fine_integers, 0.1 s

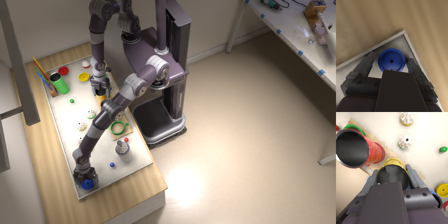R 374 47 937, 23 21 -95, 75 -67 3, 75. L 640 474 829, 25 33 -91, 78 -62 0, 94. Base. Camera 362 883 2101, -22 -42 -88, -89 46 0
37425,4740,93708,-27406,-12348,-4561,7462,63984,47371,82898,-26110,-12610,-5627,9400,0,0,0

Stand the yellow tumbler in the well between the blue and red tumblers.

37339,4670,93452,-27435,-12377,-4480,6453,64050,47377,82640,-26114,-12603,-5635,9400,-3,-1,0
